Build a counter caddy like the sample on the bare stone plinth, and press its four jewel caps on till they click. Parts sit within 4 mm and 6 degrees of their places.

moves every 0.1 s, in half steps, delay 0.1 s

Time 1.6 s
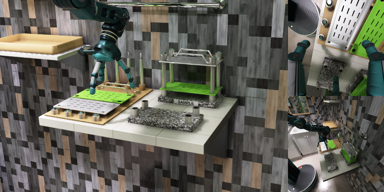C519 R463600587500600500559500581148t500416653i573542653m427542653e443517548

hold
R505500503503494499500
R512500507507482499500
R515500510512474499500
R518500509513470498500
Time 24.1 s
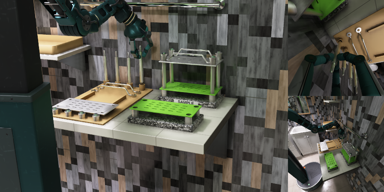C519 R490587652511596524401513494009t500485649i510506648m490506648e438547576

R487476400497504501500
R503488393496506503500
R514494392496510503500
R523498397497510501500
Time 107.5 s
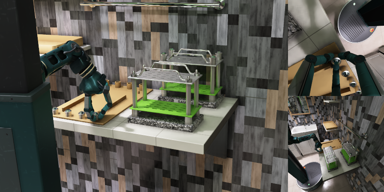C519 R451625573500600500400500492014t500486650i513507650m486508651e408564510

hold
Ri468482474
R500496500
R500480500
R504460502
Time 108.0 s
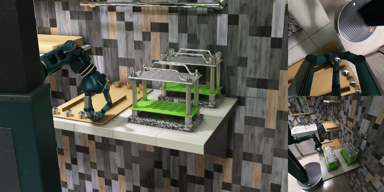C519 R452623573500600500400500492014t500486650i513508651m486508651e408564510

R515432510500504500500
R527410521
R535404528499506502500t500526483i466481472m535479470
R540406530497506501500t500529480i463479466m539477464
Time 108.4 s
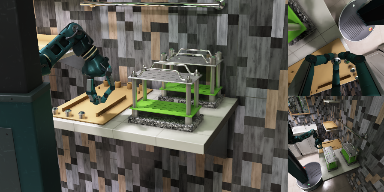C519 R456608576500600501400500494014t500486650i513508651m486508651e409565515

R542406531498506499500t500532476i460477460m541476458
R543406530500508500500t500532477i460478461m541476459
R549408528500508500500t500527482i465480469m537478467
R558414524500506500500t500523486i468483475m533480473
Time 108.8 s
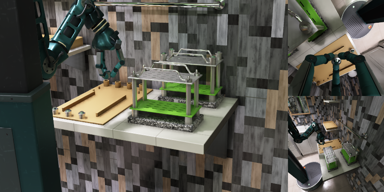C519 R467584583500600500400500500014t500486650i513507650m486508651e421565537

R576432511500506500500i468483475
R591452499498508499500i468483475
R601474485498508499500
R604490478500506500500t500526484i466482472m535479469
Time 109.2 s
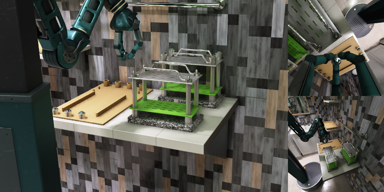C519 R483573583500600500400500505014t500486650i513507651m486508651e432562548

R606498475500506500500i466482472
R604500474501508498500t500529480i463480466m539477463
R604500474501508498500t500532477i460478461m542476458
R606500475501506498500t500534475i458477458m543475455
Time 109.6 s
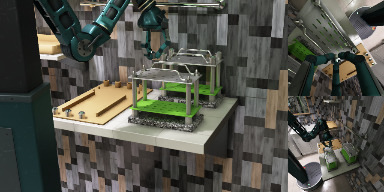C519 R506573577499600500401499510014t500486650i513507650m486508651e446557550

R605500477499506497500i459477458
R603502476499506497500i459477458
R595510478501506498500
R580518481
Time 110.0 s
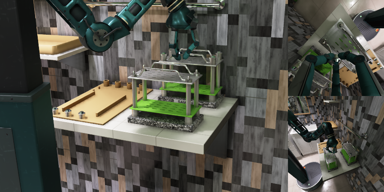C519 R529573571499600500401499515013t500486650i513507650m486508651e460550549

R553522490502502496500i459478458m543475454
R525522495i459478458
R507514499t499531477i460479462m541475458
R501506503t499527482i465482470m537478466
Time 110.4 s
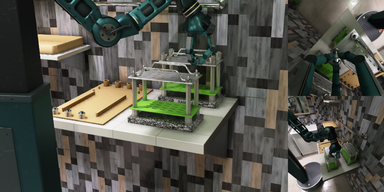C519 R539577568500600501401500516013t500486650i513507650m486508651e466546548

Rt499523486i468484476m534480472
Rt499523486i468484476
R500500500i468484475m534480471
Ri467484474m534480471
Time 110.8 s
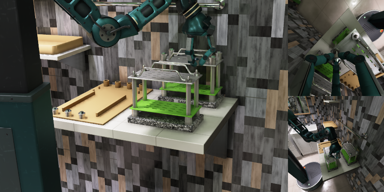C519 R539578569500600501401500516014t500486650i513508651m486508651e466546548

Rt499524485i467484474m534480471
Rt499524485i467484474m534480471
R500502500t499524485i467484474m534480471
R501510498t499524485i467484474m534480471
R501518498t499524485i467484474m534480471
R501522498502500501500t499524486i467484475m534479471
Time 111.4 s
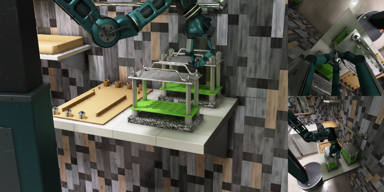C519 R540580568500600501401500516014t500486650i513507651m486508651e465547548

R501520498t499524486i467484475m534479471
R500518500t499524486i467484475m534479471
R500516500t499524485i467484475m534479471
Rt499524485i468485475m534480471
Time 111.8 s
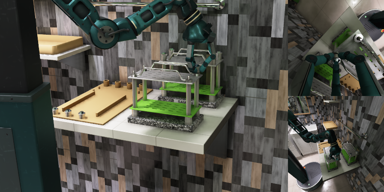C519 R540584568500600501401499516014t500486650i513507651m486508651e465547547

R500502500t499523486i468485476m533480472
Rt499527482i465483470m537478466
Rt499523486i468485476m533480472
Rt499519489i473487482m528483479
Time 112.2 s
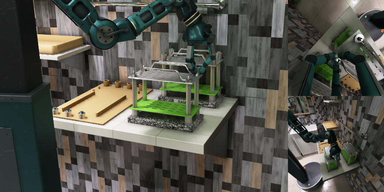C519 R540584568500600501401500516014t500486650i513507651m486508651e464548547

Rt500507497i490495496m511493495
Rt500499500i500500501m500500501
Rt500499500i501500500m499500500
Rt500498499i501501499m499501499
Rt500498500i501501499m499501499
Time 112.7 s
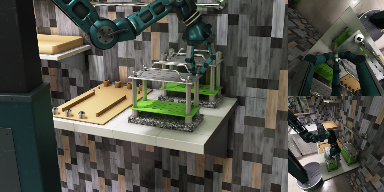C519 R540584568500600501401500516019t500483651i515509652m484509652e464548547

Rt500494500i506503499m496503499
Rt500490501i510506500m492505500
R500500500t500492501i508505501m493504501
Rt500495501
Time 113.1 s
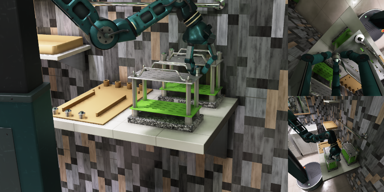C519 R540584568500600501401500516036t500474651i523513651m477513651e464548547

Rt500498501
hold
Rt500499501
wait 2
R499484502498500499500
R498470504t500503500i499499501m502499501
